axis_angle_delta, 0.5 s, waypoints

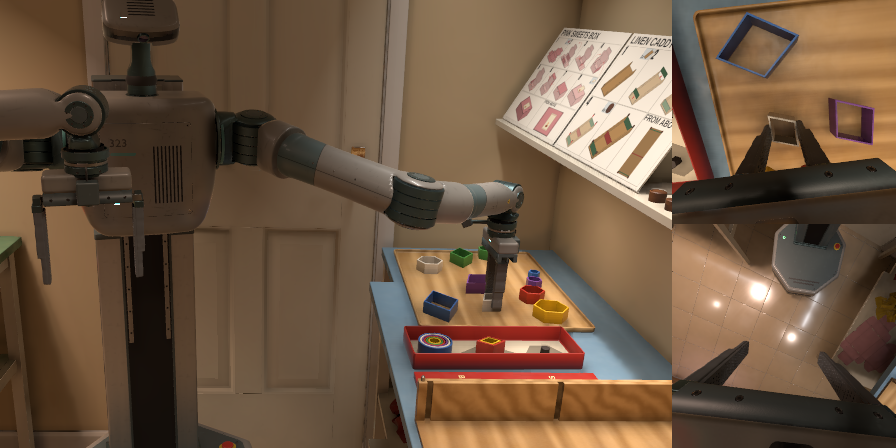R 510 -114 274, 0 0 -100, 0 100 0, 128. L 270 794 29, 0 0 -100, -97 23 0, 44. Base. Camera 1619 -95 694, -90 32 -30, 32 95 4

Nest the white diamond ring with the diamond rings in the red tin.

right position: 0.0 0.0 0.0; rotation: 0.72 -0.69 0.02 0.1
left position: 0.2 -0.1 3.6; rotation: -0.04 0.10 -0.99 0.5; gripper: 3.6
base: 0.0 0.0 0.0
